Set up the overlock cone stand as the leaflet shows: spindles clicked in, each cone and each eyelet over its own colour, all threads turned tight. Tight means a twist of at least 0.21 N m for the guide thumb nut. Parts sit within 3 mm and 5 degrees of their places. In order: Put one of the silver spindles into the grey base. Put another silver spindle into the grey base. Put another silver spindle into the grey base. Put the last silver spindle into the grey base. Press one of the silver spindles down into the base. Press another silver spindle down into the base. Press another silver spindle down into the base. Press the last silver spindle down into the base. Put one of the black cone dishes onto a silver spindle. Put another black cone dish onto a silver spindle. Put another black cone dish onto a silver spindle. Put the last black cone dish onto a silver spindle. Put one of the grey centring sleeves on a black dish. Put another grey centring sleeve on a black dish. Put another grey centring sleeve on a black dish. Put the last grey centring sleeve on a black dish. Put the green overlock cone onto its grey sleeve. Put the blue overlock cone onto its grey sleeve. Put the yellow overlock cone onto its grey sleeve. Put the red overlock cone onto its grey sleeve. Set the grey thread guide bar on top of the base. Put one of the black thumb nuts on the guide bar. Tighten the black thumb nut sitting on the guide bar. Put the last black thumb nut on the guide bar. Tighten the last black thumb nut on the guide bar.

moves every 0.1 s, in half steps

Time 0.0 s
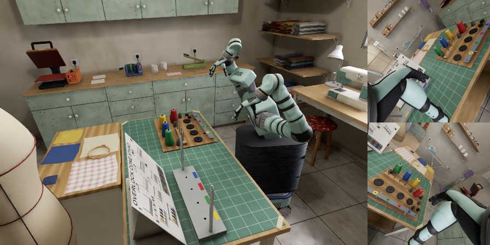C529 R555602591500600500400500500080t513490603i518589604m503590605e581593658 L574624481500600500600500500081t513510603i518411604m503410605e637638464

R503498503 L503496503
R506492502 L503492503e504492501
R508480503499500502500e510482501 L508480503499500502500e520476505
R509466503e522462503 L510466501e526460505
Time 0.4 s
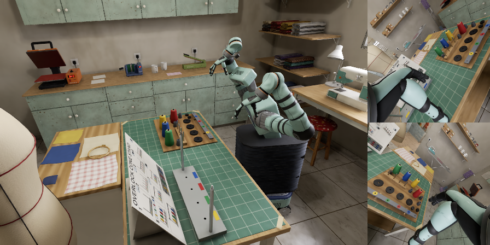C529 R556600591500600500400500500080t513490603i518589604m503590605e583591658 L574621481500600500600500500081t513510603i518411604m503410605e640636465

R511454504499500502500e528448505 L510454501499500502500e517450499
R509448503e531440502 L508446503e508446496
R504446501e530440500 L503444503e499446496
R499450502e524446498 L499450502e501450496
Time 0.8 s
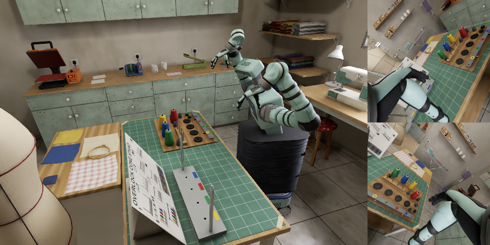C529 R558588591499600500400499500080t513490603i518589604m503590605e591578658 L576610481499600500600501500081t513510603i518411604m503410605e642624464

R499456502e517450499 L499456502e505452497
R499458502e515452501 L501458503e507454498
R501456503e517450499 L501452503e503452497
R501456503e517450499 L501452503e503452497
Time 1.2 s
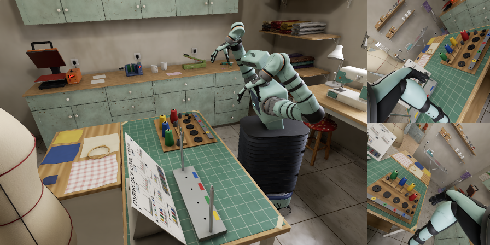C529 R557580591499600500400499500080t513490603i518589604m503590605e595567659 L575601481499600500600501500081t513510603i518411604m503410605e644613464

R501458503e513452498 L501456503e505454497
R501456504e513454498 L501456504e503456499
R499458504e511456498 L501458504e503456499
R497460503e512456496 L499458502e503458499
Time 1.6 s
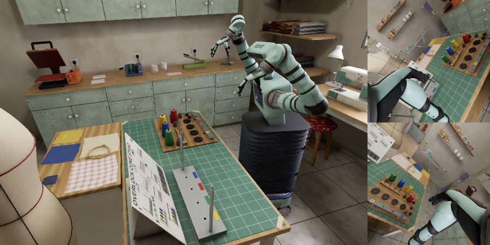C529 R557570591499600500400499500080t513490603i518589604m503590605e599556658 L575591481499600500600501500081t513510603i518411604m503410605e645603464

R499462502e512458496 L499460502e503458499
R499464502e510458497 L501462503e501460498
R499466504500500500500e510458497 L499462504500500500500e501460498
R499470504e509460499 L499466504e504460499
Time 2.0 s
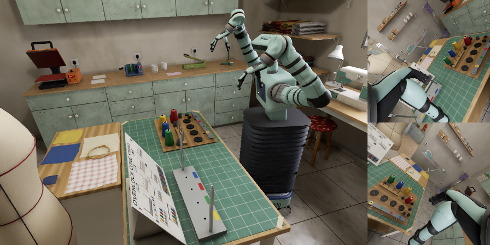C529 R556563591499600500400499500080t513490603i518589604m503590605e602546658 L574584481499600500600501500081t513510603i518411604m503410605e645593463

R497480503e504470499 L499480502e503474499
R497492503e501486498 L497492503500500500500e496492499
R499498502501500498500
hold
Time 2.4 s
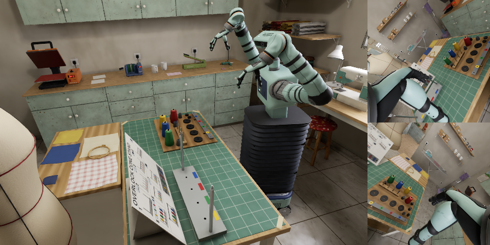C529 R555561591501600500400501500080t513490603i518589604m503590605e602542658 L573583481500600500600500500081t513510603i518411604m503410605e645590463

R503494503
hold
B501501500
L506494502 B506506499
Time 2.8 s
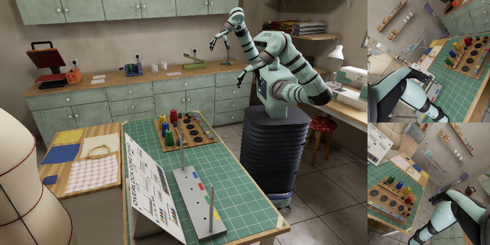C529 R555561591500600500400500500080t513490603i518589604m503590605e602542658 L573582481500600500600500500081t513510603i518411604m503410605e645590463

B517516496
R494500494500500500500 B528527493
L485506489501500498500 B535533492
B536535492
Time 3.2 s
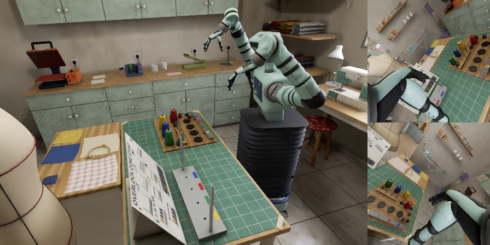C529 R545561584500600500400500502080t513490603i518589604m503590605e592543648 L562582473500600500600500498081t513510603i518411604m503410605e632590453

R495498496 B533532493
L510490507 B525524494
B514513497
hold
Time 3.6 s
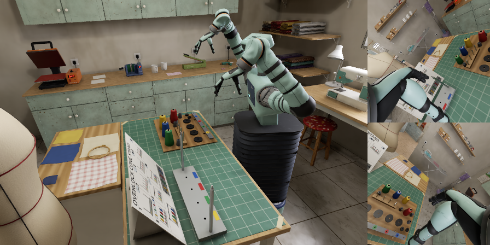C529 R531561573500600501400500503080t513490603i518589604m503590605e583542640 L546583462500600500600500496081t513510603i518411604m503410605e618590442

hold
hold
hold
hold
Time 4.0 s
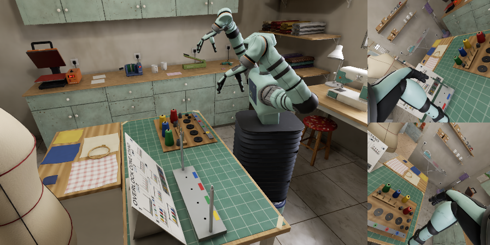C529 R534561575500600500400500503080t513490603i518589604m503590605e583542639 L549581464500600500600500496081t513510603i518411604m503410605e618590443

hold
hold
hold
hold
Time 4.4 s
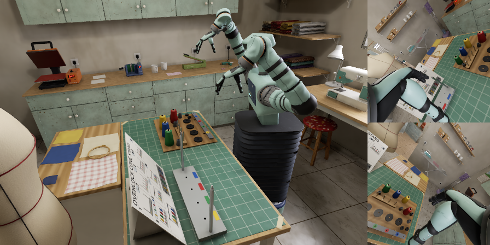C529 R533561574500600500400500503080t513490603i518589604m503590605e583542639 L547582463500600500600500496081t513510603i518411604m503410605e618590443

hold
hold
L497502495500498500500
L499506489502494501500
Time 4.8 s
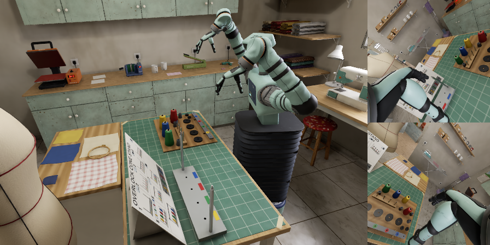C529 R532561574500600500400500503080t513490603i518589604m503590605e583542639 L547583462500600500600500498081t513510603i518411604m503410605e618590443

L502510486502490501500
L502516480502486499500e502518494
L500524473504482499500e500526492
L493532469506480500500e505532491
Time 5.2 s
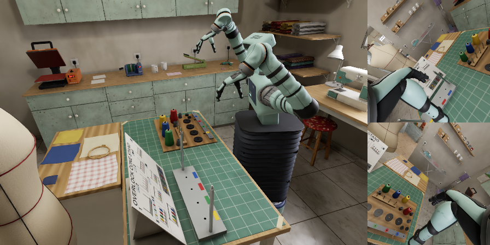C529 R533561574500600500400500503080t513490603i518589604m503590605e583542639 L547587458500600503600500507081t513510603i518411604m503410605e620594441

L490542466509478498500e503536490
L485552468511478497500e497542491
L479560473511478497500e490550491
R503498503 L473568479511478497500e481554492
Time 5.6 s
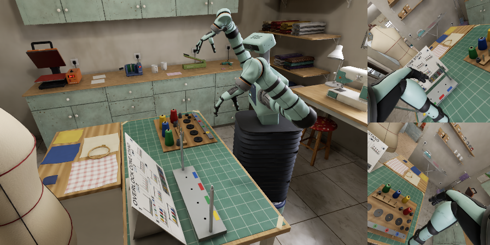C529 R533561574500600500400500503080t513490603i518589604m503590605e583542639 L542601450501599512596496526081t513510603i518411604m503410605e619604439

L463574491512482495500e475558494
L454580507512486495500e463558497
Re501500498 L444582525512490495500e451560502
L436580546510494495500e441558507
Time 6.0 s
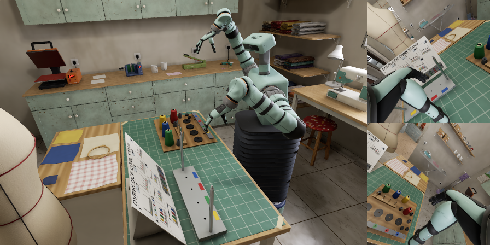C529 R533561574500600500400500503080t513490603i518589604m503590605e583542639 L530620452503598522593489535081t513510603i518411604m503410605e611616439

L430576565508498494500e429552514
L429566583504502495500e418542521
L430554602501508498500e414536528
L432542613498510501500e412528534
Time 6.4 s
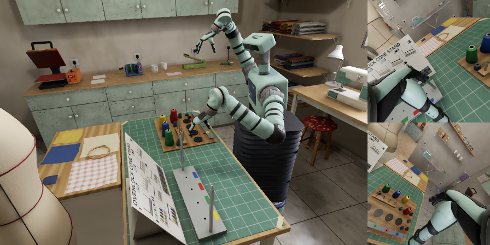C529 R533561574500600500400500503080t513490603i518589604m503590605e583542639 L514634471508597524594484531081t513510603i518411604m503410605e594625442

L441532620495512503500e413516539
L449522620493516504500e419504540
L458512617490516505500e425496542
L468504612487514509500e430488544
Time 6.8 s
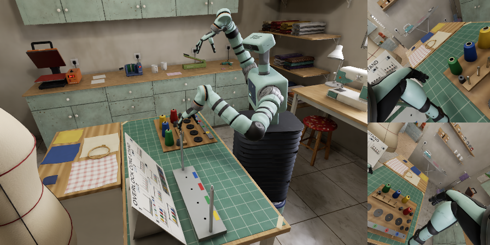C529 R533561574500600500400500503080t513490603i518589604m503590605e583542639 L502639496508599515597489522081t513510603i518411604m503410605e575625451

L478500602486514511500e439482542
L484496587487514509500e449478539
L490496574489512509500e459478533
L494494561489510507500e466482529
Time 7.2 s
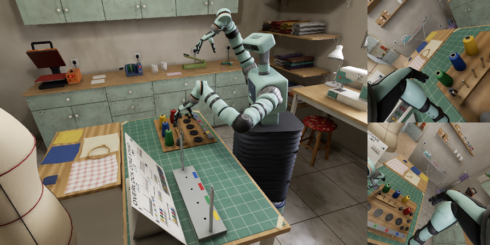C529 R533561574500600500400500503080t513490603i518589604m503590605e583542639 L497640514503600504599497514081t513510603i518411604m503410605e564620459

L497494543492508506500e477486522
L500496529494504505500e485490514
L501496517497502503500e491494510
L502496507
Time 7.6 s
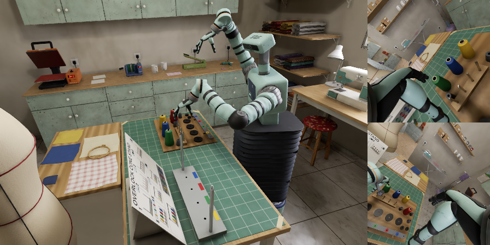C529 R533561574500600500400500503080t513490603i518589604m503590605e583542639 L496639520500600500599500511081t513510603i518411604m503410605e560617463

hold
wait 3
L503494503
L505492504
hold
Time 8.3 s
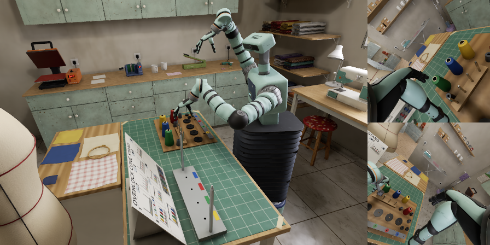C529 R533561574500600500400500503080t513490603i518589604m503590605e583542639 L497639520500600500599500511081t513510603i518411604m503410605e560617463

hold
hold
hold
Li501500500
Lm501500500
Li502500500m502500500
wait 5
R504508522500502500500 L498500512499498502500
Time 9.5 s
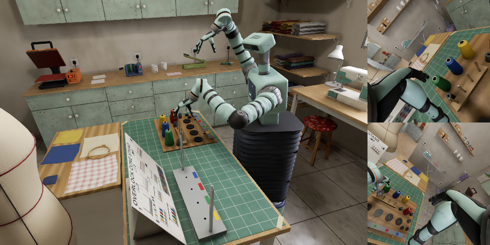C529 R533561574500600500400500503080t513490603i518589604m503590605e583542639 L497639520500600500599500511081t513510603i520411604m505410605e560617463

R506520543500504500500 L494506521499494502500t500498501i500505501m500503500
R508530565500508500500 L488524534500488500500t500492501i500511501m500508500
R509538582500510500500 L483544541500482500500t500488501i500514501m500512500
R508542586500510500500 L485558542500482500500t500489501i500512500m500512500
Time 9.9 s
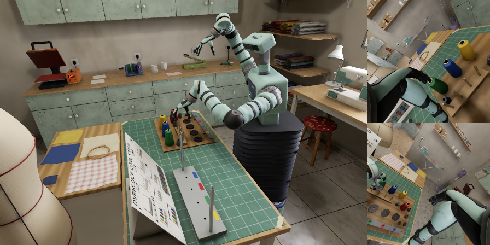C529 R533568587500600500400500509080t513490603i518589604m503590605e584545652 L493645526500600500598500519072t513505604i520422606m505418605e555619468

R508542586500510500500 L487562536500482500500t500491500i500511500m500512500
R510542584501510498500 L493550523499488502500t500495499i500511500m500512500
R511544583501512498500 L498532512499494502500t500497498i500511500m500512500
R509542582500512500500 L501514504t500493499i500512500m500512500
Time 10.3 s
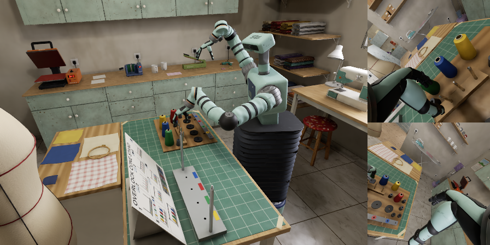C529 R534577603500600500401500515080t513490603i518589604m503590605e587551669 L491656531500600500596500528050t513495605i520434606m505431605e551625474

R508542584502510501500 Lt500489500i500506500m500511500
R508544584502510499500 Lt500488500i500505500m500505500
R508542584501510498500 Lt500489500m500504500
R508542584500510500500 Lt500499499i500504499m500502499
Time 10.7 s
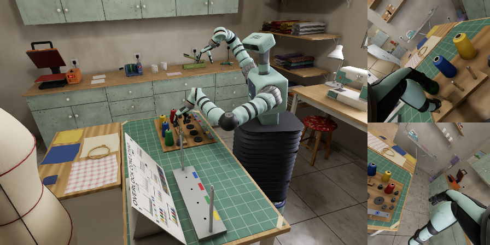C529 R535587622500600500403500523080t513490603i518589604m503590605e593560684 L491657531500600500596500529029t513484605i520443606m505442605e551625474

R508542584500510500500 Lt501490498i499507498m500508498
R509542582502510499500 Lt500497500i500501500m500501500
R509544582502512499500 Li500498501
R509544582500512500500 Lt500499500i500499500m500499500
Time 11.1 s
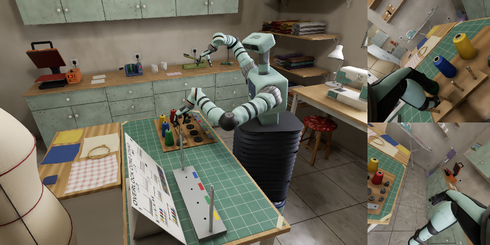C529 R536599643500600500405500532080t513490603i518589604m503590605e602571695 L491657531500600500596500529019t513478604i520446605m505446605e551625474

R508542584500510500500 Lt501488497i500505498m500505498
R508542584502510501500 Lt499499500i500499500m500499500
R509542582502510501500 Lt499502501
R507542580502510501500
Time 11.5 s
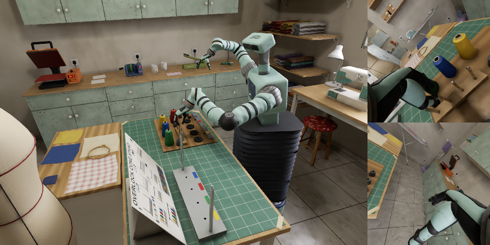C529 R537609662500600500408500539080t513490603i518589604m503590605e612583702 L491657532500600500596500529016t513474604i520446605m505446604e551625474

R508540578502510499500 L502498499
R507530561501508498500
R506520542500506500500
R504510520
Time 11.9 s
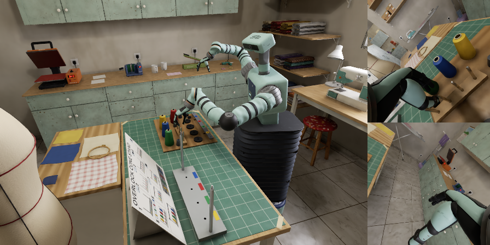C529 R537617676500600500410501544080t513490603i518589604m503590605e620590705 L491657532500600500596500529020t513477604i520445605m505444605e551625474

R503500505502502501500
hold
hold
hold
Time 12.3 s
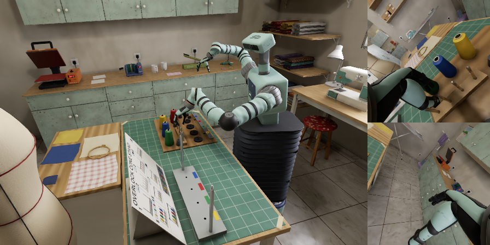C529 R537617677500600500411500545080t513490603i518589604m503590605e621591705 L491657532500600500596500529020t513477604i520445605m505444605e551625474

hold
R503496497
R504494495 L501498496
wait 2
R502496499 L502496499
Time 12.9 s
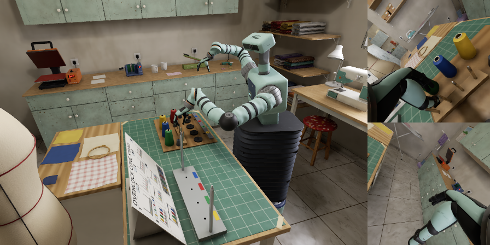C529 R538617677500600500411500545080t513490603i518589604m503590605e620590705 L491657531500600500596500529020t513477604i520445605m505444605e552625474

hold
L502502499
L503518497502500501500
L506534495
L506546495
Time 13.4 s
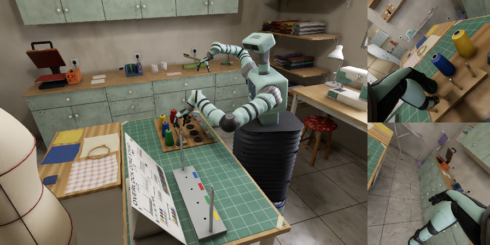C529 R538617677500600500411500545080t513490603i518589604m503590605e620590705 L491661531500600500596500529020t513477604i520445605m505444605e553628473

L502546499
L501534498
L502518499
hold
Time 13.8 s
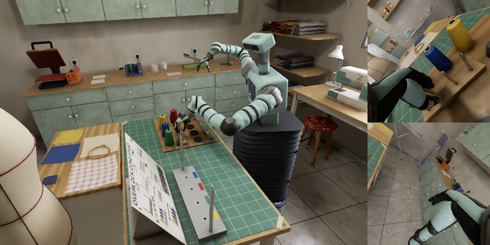C529 R538617677500600500411500545080t513490603i518589604m503590605e620590705 L491669531500600500596500529020t513477604i520445605m505444605e554632474

hold
Lt500498500i500501500m500501500
Lt500495500i500505500m500504500
hold
Lt500495500i500505500m500504500
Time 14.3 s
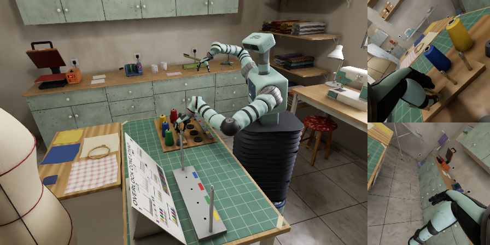C529 R538617677500600500411500545080t513490603i518589604m503590605e620590705 L491670531500600500596500529013t513473604i520448605m505447605e554632474

Lt500496500i500505500m500504500
Lt500496500i500505500m500504500
Lt500496500i500505500m500504500
Lt500496500i500506500m500504500
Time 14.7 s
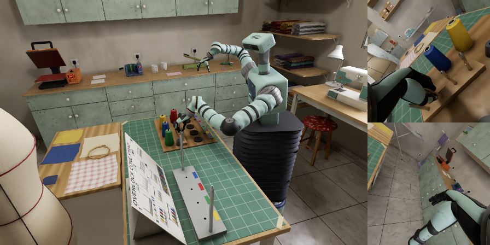C529 R538617677500600500411500545080t513490603i518589604m503590605e620590705 L491669531500600500596500529004t513469605i520453606m505452605e554632474

Lt500498500i500503500m500504500
Lt500501500i500500499m500505500
Lt500495498i499504498m500501499
Lt501493498i500502499
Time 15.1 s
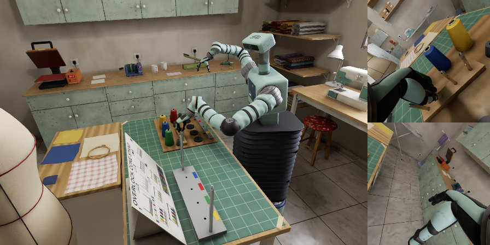C529 R538617677500600500411500545080t513490603i518589604m503590605e620590705 L491669531500600500596500529001t512470605i520458606m505455605e554632474

Lt501491498i500502499m500501499
Lt502492498
Lm500503499
hold
hold
